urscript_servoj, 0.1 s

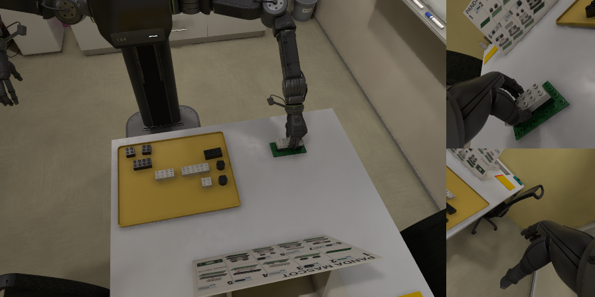R joints 26 107 -7 128 93 -66 38, 407 -353 1057, 0 0 -100, 100 0 0, 81, tips 13 -10 103, 18 89 104, 3 90 105, -11 90 102, -24 88 86. L joints 93 70 -120 77 92 -27 8, 563 483 795, 1 1 -100, -100 2 -1, 26, tips 12 -20 104, 19 -58 105, 5 -58 104, -9 -36 47, -18 -35 43. Torso joints 639. Base. Camera 1183 98 1709, -57 12 -81, 20 98 1
servoj([0.4600, 1.8693, -0.1142, 2.2283, 1.6281, -1.1529, 0.6561]) # right
rq_move(0) # right
set_thumb([0.013, -0.010, 0.103]) # right
set_index([0.018, 0.089, 0.104]) # right
set_middle([0.003, 0.090, 0.105]) # right
set_ring([-0.011, 0.090, 0.102]) # right
set_little([-0.024, 0.088, 0.086]) # right
servoj([1.6252, 1.2263, -2.0862, 1.3440, 1.6046, -0.4682, 0.1376]) # left
rq_move(174) # left
set_thumb([0.012, -0.020, 0.104]) # left
set_index([0.019, -0.058, 0.105]) # left
set_middle([0.005, -0.058, 0.104]) # left
set_ring([-0.009, -0.036, 0.047]) # left
set_little([-0.018, -0.035, 0.043]) # left
set_torso([0.639])
set_base([0.000, 0.000, 0.0000])

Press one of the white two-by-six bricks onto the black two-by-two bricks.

servoj([0.4370, 1.8681, -0.0904, 2.2248, 1.6273, -1.1558, 0.6593]) # right
servoj([1.5951, 1.2101, -2.0869, 1.3190, 1.6264, -0.4447, 0.1202]) # left
rq_move(221) # left
set_thumb([0.017, -0.050, 0.092]) # left
set_index([0.018, -0.042, 0.100]) # left
set_middle([0.004, -0.044, 0.099]) # left
set_base([0.000, 0.000, -0.0002])
